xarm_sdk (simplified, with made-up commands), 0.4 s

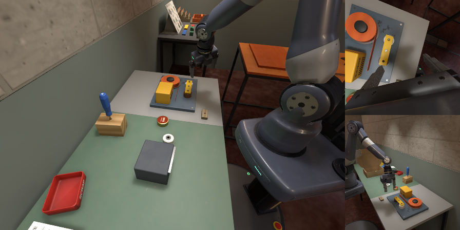R 213 -414 175, -18 -31 -93, -95 -20 25, 110. Base. Camera 497 273 534, -15 -72 -68, -98 17 3
arm.set_servo_cartesian([212.7, -414.1, 174.7, 164.8, -14.7, -74.0])
arm.set_gripper_position(850)
base.move(0.0, 0.0, 0.0)

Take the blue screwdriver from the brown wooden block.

arm.set_servo_cartesian([211.0, -413.9, 175.2, 164.9, -14.8, -74.0])
base.move(12.0, -3.0, 0.0)
